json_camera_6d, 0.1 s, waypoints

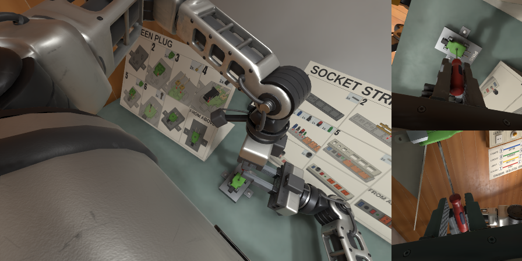R 130 95 453, -88 -45 14, -45 72 -54, 26. L 123 72 431, 0 60 80, 45 -71 54, 17. Base. Head 46 53. Camera 1330, 0 -61 -80
{"right": {"position": [0.130, 0.095, 0.453], "rotation": [-0.140, 0.535, 0.833, -0.447, 0.716, -0.536], "gripper": 0.026}, "left": {"position": [0.123, 0.072, 0.431], "rotation": [-0.893, -0.357, 0.275, 0.450, -0.713, 0.538], "gripper": 0.017}, "base": [0.000, 0.000, 0.000], "head": [0.798, 0.920]}

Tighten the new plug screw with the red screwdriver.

{"right": {"position": [0.130, 0.095, 0.453], "rotation": [-0.140, 0.535, 0.833, -0.448, 0.716, -0.535], "gripper": 0.000}, "left": {"position": [0.124, 0.073, 0.432], "rotation": [-0.898, -0.346, 0.271, 0.440, -0.719, 0.538], "gripper": 0.000}, "base": [0.000, 0.000, 0.000], "head": [0.790, 0.912]}
